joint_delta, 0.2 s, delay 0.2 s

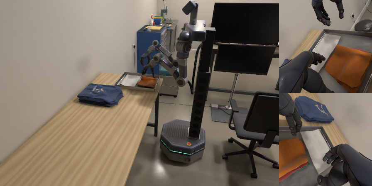R joints -25 22 22 107 12 -96 -30, 476 -97 183, 0 0 -100, 81 59 0, 40, tips 15 19 124, 21 74 125, 4 75 125, -13 75 122, -27 77 110. L joints 51 1 -66 121 7 -84 -10, 397 85 145, 0 0 -100, -89 46 0, 96, tips 15 12 123, 21 -106 124, 4 -106 125, -13 -107 121, -28 -103 103. Torso joints 680. Base. Camera 0 1827 927, 24 -84 -48, -96 -27 -1

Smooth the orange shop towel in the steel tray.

R500499500499500502500500t500499500i500500500m500500500r500500500l500500500 L544601533565673380447499t500500500i500500500m500500500r500500500l500498500 T501 B500500500
